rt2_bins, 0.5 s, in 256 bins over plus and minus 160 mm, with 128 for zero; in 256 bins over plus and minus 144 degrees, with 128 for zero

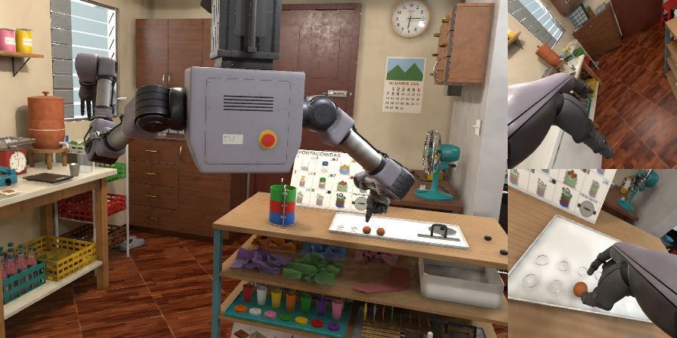R 455 -636 853, 6 17 -98, 73 -68 -7, 20, tips 15 22 124, 23 71 125, 5 44 74, -11 40 66, -27 38 60. L 592 425 1214, 0 0 -100, -100 0 0, 96, tips 15 12 123, 26 -105 124, 5 -106 125, -16 -106 122, -40 -102 103. Base. Camera -1181 236 1357, 96 -22 -18, -22 -97 4

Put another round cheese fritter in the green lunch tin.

0 128 127 126 128 128 127 203 128 128 128 128 128 128 128 128 128 128 128 128 128 128 128 128 128 128 128 128 128 0 128 128 128 128 128 128 128 128 128 128 128 128 128 128 128 128 128 128
